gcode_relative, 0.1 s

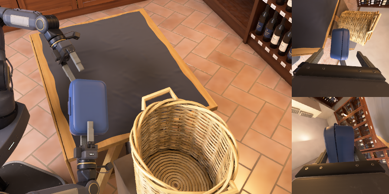R 442 199 151, -39 82 41, -54 16 -83, 74. L 330 347 252, 72 -43 -55, 54 -16 83, 110. Camera 883 -333 1067, -24 62 -75, 93 37 0

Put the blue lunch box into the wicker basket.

T1 G91 G1 X0.0 Y0.0 Z0.0 A0.0 B0.0 C0.0 S64.3
T2 G91 G1 X2.6 Y-1.8 Z-1.0
